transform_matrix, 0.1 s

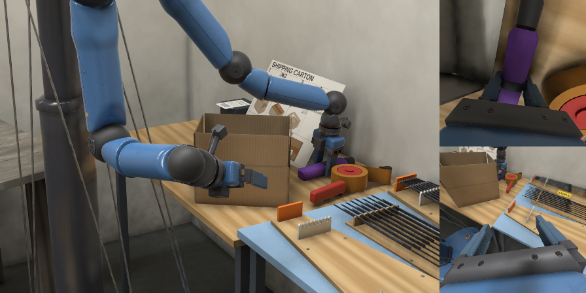R 429 -254 225, 33 82 -48, 94 -23 25, 94. L 544 395 21, -11 9 -99, 75 -65 -14, 46. Base. Camera 739 -1631 821, -24 91 -34, 97 25 0
right matrix: -0.090 0.941 0.325 0.429 0.530 -0.231 0.816 -0.254 0.843 0.246 -0.478 0.225; gripper: 0.094
left matrix: 0.657 0.747 -0.106 0.544 0.754 -0.650 0.093 0.395 0.001 -0.141 -0.990 0.021; gripper: 0.046
base: 0.000 0.000 0.000

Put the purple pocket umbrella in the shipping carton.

right matrix: -0.090 0.941 0.325 0.430 0.530 -0.231 0.816 -0.254 0.843 0.246 -0.478 0.225
left matrix: 0.657 0.746 -0.105 0.546 0.754 -0.651 0.092 0.394 0.000 -0.139 -0.990 0.028; gripper: 0.036
